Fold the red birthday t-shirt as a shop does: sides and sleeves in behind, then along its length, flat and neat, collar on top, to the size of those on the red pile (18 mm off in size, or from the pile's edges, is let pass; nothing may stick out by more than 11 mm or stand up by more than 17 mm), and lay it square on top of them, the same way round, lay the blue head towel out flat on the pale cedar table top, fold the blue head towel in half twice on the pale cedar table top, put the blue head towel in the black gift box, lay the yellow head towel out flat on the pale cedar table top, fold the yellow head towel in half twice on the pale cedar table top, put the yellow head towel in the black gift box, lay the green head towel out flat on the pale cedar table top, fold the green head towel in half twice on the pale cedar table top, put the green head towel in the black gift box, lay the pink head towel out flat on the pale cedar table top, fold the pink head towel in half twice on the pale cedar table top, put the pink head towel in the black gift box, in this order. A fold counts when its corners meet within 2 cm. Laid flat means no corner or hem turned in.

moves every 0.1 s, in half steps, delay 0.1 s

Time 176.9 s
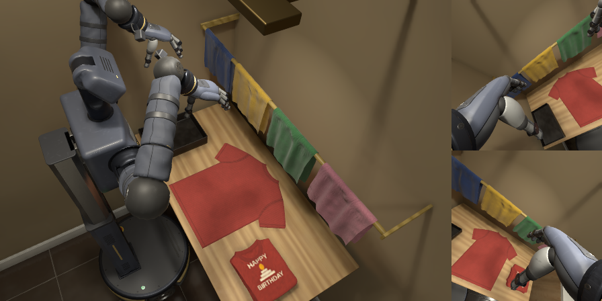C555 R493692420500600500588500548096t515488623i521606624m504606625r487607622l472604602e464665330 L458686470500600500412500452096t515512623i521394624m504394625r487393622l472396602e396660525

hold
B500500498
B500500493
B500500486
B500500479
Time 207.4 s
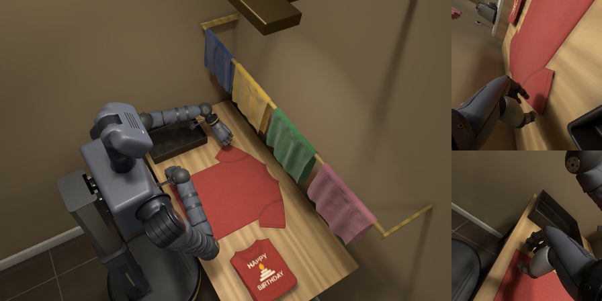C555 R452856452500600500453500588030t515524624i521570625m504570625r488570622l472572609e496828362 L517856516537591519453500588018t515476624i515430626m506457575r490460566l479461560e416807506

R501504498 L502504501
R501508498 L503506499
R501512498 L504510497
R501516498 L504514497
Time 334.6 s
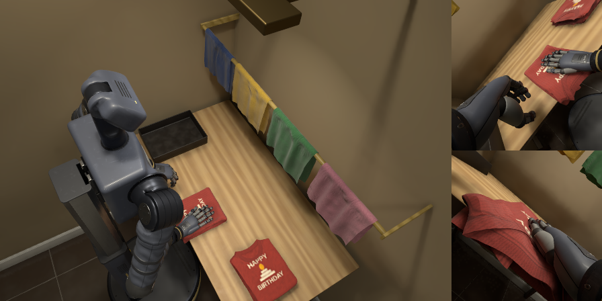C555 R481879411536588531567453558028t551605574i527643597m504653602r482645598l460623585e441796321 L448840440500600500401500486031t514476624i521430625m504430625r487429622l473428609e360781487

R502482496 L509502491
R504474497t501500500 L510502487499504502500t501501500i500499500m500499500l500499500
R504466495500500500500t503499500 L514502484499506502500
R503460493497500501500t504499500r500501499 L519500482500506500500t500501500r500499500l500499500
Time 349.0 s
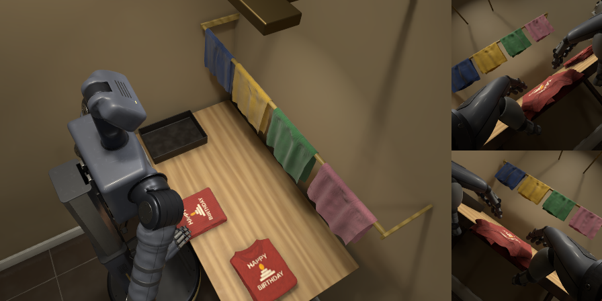C555 R465863387553561559541421546088t516495624i521598625m504599625r488600622l473597606e445788305 L448863419578561511439579491089t515505624i521401625m504401626r487401622l472401605e366796458

R503506508 L509508500
R505508509 L509508500499500502500
R507506508l500501500 L508506502
R508504506 L509504504
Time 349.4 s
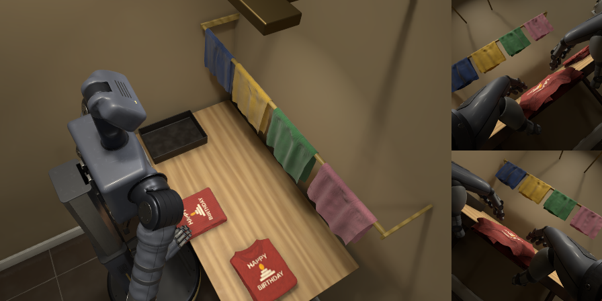C555 R466865389553562559541421546088t516495624i521598625m504599625r488599622l473597606e445790306 L450865419578562511439579491088t515505624i521402625m504401626r487401622l472401605e368797458

R511502505l499501500 L511502505
R511500505l500501500 L511500505
R511500505 L511500505
R509500504 L510500507
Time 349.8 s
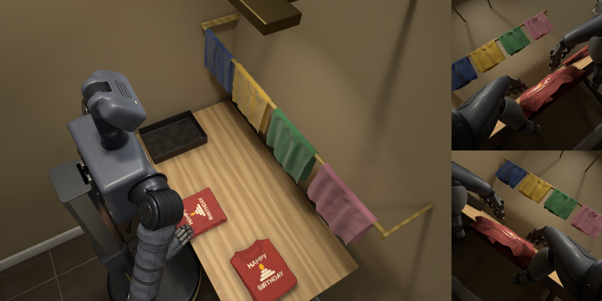C555 R468865390553562559541421546088t516495624i521598625m504599625r488599622l473598606e446790307 L452865420578562511439579491088t515505624i521402625m504401626r487401622l472401605e369797458

R511500505 L511500505
R511500505 L511500505
R511502505 L511500505
R511502505 L508500506
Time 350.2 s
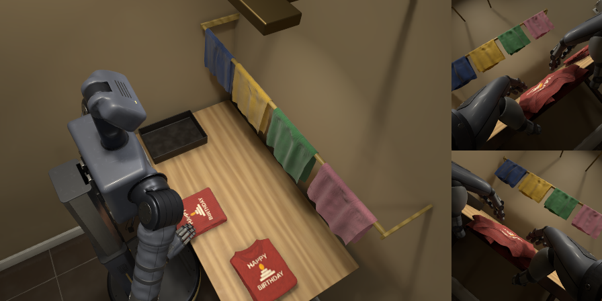C555 R470865391552562559541421546088t516495624i521598625m504599625r488599622l473597606e446791307 L454865421578562511439579491088t515505624i521402625m504401626r487401622l472401605e370798459

R511500505 L508502506
R510500507 L511502505
R511500505 L511500505
R509500504499498502500t499503500i500498500m500499500r500497500l499500500 L509500504t500497500i500502500m500503500r500502500l500502501
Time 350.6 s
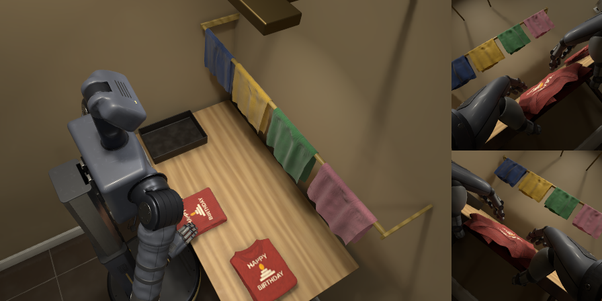C555 R472865392553561559541421546088t516495624i521598625m504599625r488599622l473597606e447791308 L456865422578562511439579491088t515505624i521402625m504401626r487401622l472401605e371798459

R505500503496498503500t500508501i500495501m500498500 L505500504501500503500t500494501i500503501m500501500
R502498501496500505500t500505500i500495500m500495500r500497500l500498501e507496490 L502498501499500506500t500496500i500504500m500503500r500504500l500503502
R498496499493500506500t500505501i500497501m500498501r500497500 L500496500498500508500t500497500i500502500m499500500r500506500l500504502
R498496499493500506500t500508500i500495500m500497500r500494500l500496501 L500496500498500508500t500493501i500503500m500502500
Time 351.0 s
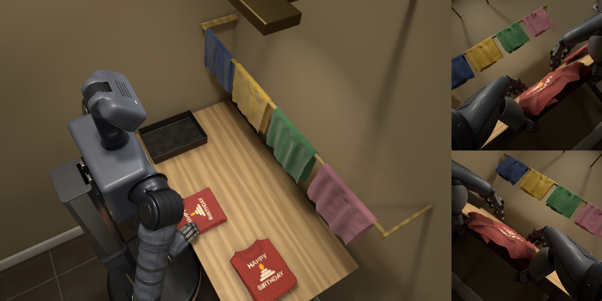C555 R473865393550565557543424549078t515501625i521593625m504595625r488595622l473595607e449790305 L457865422575565511436576490080t515500625i521406626m504404626r487406621l472405607e370798460

R498496499494500504500t500501500i500499500m500499500r500494500 L499496502498500508500t500497500i500504500m500504500
R500496500496500505500t500504500i500498500m500498500r500495500l500497501 L497496501498500508500t500497500r500504500l500504501
R500496500495500506500t499500500i500498500m500496500l500499501 L498496499499500506500i500503500m500505500
R498496499495500506500t500503500i500496500m500495500r500496500l500497501 L498496499499500506500t500498500i500504500m500505500r500505500l500505501
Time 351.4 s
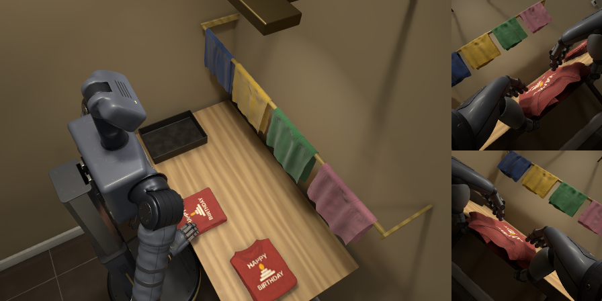C555 R473865392547569554546428552071t515506625i521591626m504593625r488589622l473591608e448788303 L457865423572569510432572490071t515496625i521410626m504408626r488411621l472410608e367796462

R498494499494500504500t500503500m500495500 L498496499498500508500t500497500m500505500
R501494498494500504500i500497500m500495500r500495500l500495500 L500494500500500509500i500503500m500505500r500505500l500504501
R501496498496500505500t500503500i500496500m500495500 L499494502500500509500t500498500i500504500m500505500
R500496500495500506500t500503500m500495500r500495500l500495500 L500496500498500508500t500497500i500504500m500505500r500505500l500505500
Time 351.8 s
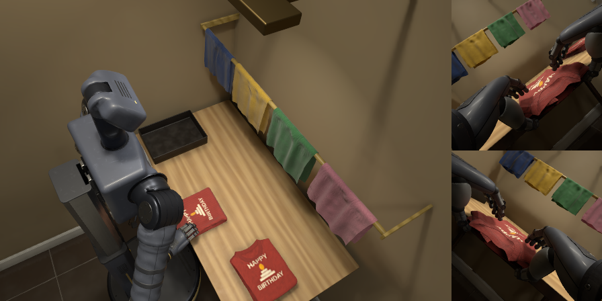C555 R473864392545573551548431554064t515508625i521587626m504587625r488585622l473586609e447787301 L456864423568573510428569490064t515493625i521414626m504413626r488415621l472413609e366795462

R500496500489500508500i500496500m500495500l500497500 L500496500498500510500i500504500m500505500
R500494500489500510500t500503500i500496500m500495500r500495500l500496500 L499496502498500514500t500493500i500504500m500505500r500505500l500504500
R500494500488500512500t500503500i500496500m500495500l500497500 L499494502499500517500t500497500i500505500m500505500l500503500
R500496500486500511500t500504500i500496500m500495500r500495500l500496500 L500494500499500517500t500493500i500505500m500505500r500505500l500504500e477490492
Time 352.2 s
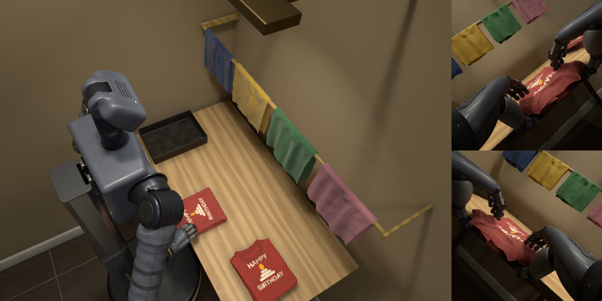C555 R473863392540579546553439559055t515511625i521582626m504581625r488579622l473581609e446784299 L456863423561579509422561488054t515489625i521419626m504420626r488421622l472419609e363794463

R502496501486500511500t500504500i500495500m500495500 L502496501499500517500t500497500i500505500m500505500
R500494500488500512500t500504500i500495500m500495500r500496500l500496500 L502496501497500516500t500496500i500505500m500505500r500504500l500504500
R500494500489500510500t500504500i500495500m500496500 L502494501498500514500t500496500i500504500
R502496501492500507500t499504500i500496500m500497500r500498500l500497500 L500496500499500513500t500495500i500503500m500502500r500502500l500503500
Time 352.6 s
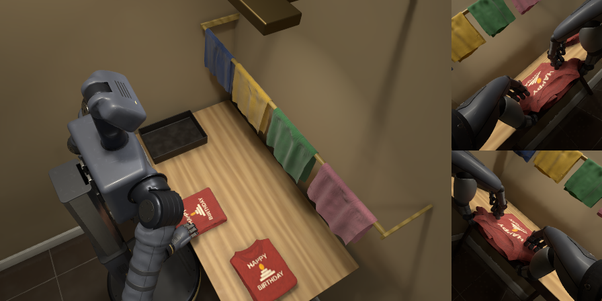C555 R472862391533586538557450565044t516516625i521576626m504575625r488575622l472577609e441781297 L456863423551586507415551487043t515484625i521425626m504426626r488425622l472423609e359792461

R500498500493500506500t499501500i500499500m500499500r500498500l500498500 L500496500498500510500t500498500r500504500l500504500
R500498500496500505500t500508498i500495499m500497499r500494500l500494500 L501498498499500506500t500493499i500505499m500504499r500508500l501507500
Rt501514497i500492498m500495499r499493500l500494500 L500500500t501487497i500509498m500506498l501507500
Rt501517496i500490498m500494499l500495500 Lr500505500l500505500
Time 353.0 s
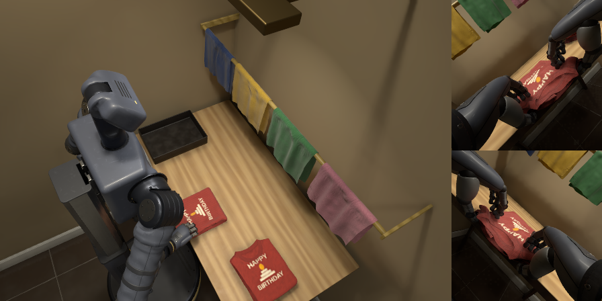C555 R472862391530589534559455567030t515524623i521569625m504571625r488569622l472571609e437779297 L456862423545589507412545487029t516476624i521432625m504430625r488433622l473430609e357791460

Rt501511498r500497500l500497500 Lt500494499i500504500m500503500r500503500l500504500
Rt500503500i500497500r500497500l500496500 Lt499501501r500503500l500503500
Rt499496502i500500501r500496500l500496500 Lt499504501i500499501r500503500l500503500
Rt499495502m500499501r500496500l500496500 Lm500502500r500503500l500503500
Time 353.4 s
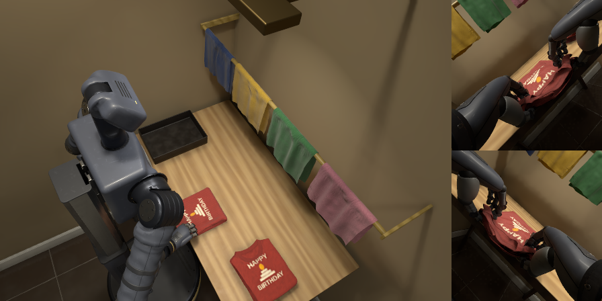C555 R472862391530589534559455567017t516534622i521564624m504567624r487565622l472567609e437780297 L456862423545589507412546487022t516471623i521435625m504433625r488436622l472434609e357791460

Rt499495502r500497500 Li500500501r500503500l500503500
Rt500498501m500498501r500497500l500497500
Lt500501501
Ri500499500m500498500r500498500l500498500 Lr500501500
